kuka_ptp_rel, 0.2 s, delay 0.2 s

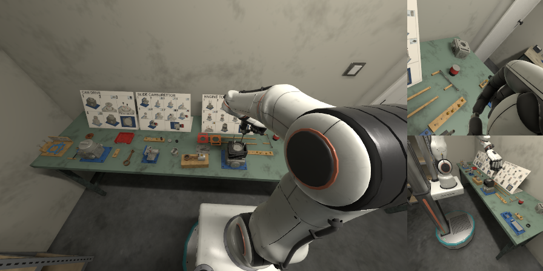R joints -9 1 123 -68 68 89, 539 -71 1067, 4 -6 -100, 34 -94 7, 0, tips 23 55 154, 26 83 156, 9 62 94, -14 59 84, -31 58 76. Torso joints 571. Base. Head 3 49. Camera 18 161 1634, 65 3 -76, 5 -100 0

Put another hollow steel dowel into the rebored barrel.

PTP_REL {A1 -1.23, A2 6.51, A3 -7.88, A4 1.87, A5 15.53, A6 6.83}
